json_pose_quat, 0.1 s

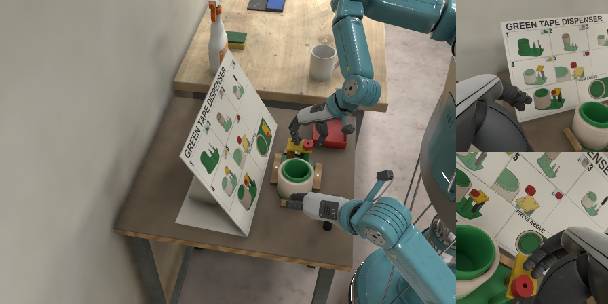R 461 -96 108, 0 1 -100, 90 -44 0, 37, tips 15 21 125, 24 73 126, 6 73 126. L 474 164 177, -12 -61 -78, -98 20 0, 96, tips 15 12 123, 21 -106 124, 4 -106 125. Base. Camera 653 776 989, 2 -69 -72, -100 0 -3
{"right": {"position": [0.461, -0.096, 0.108], "rotation": [0.002, -0.848, -0.530, -0.003], "gripper": 0.037, "thumb": [0.015, 0.021, 0.125], "index": [0.024, 0.073, 0.126], "middle": [0.006, 0.073, 0.126]}, "left": {"position": [0.474, 0.164, 0.177], "rotation": [0.254, 0.597, -0.732, 0.208], "gripper": 0.096, "thumb": [0.015, 0.012, 0.123], "index": [0.021, -0.106, 0.124], "middle": [0.004, -0.106, 0.125]}, "base": [0.000, 0.000, 0.000]}

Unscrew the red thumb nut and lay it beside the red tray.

{"right": {"position": [0.460, -0.095, 0.106], "rotation": [-0.003, -0.924, -0.382, -0.002], "thumb": [0.016, 0.020, 0.125]}, "left": {"position": [0.474, 0.163, 0.177], "index": [0.021, -0.105, 0.124]}}
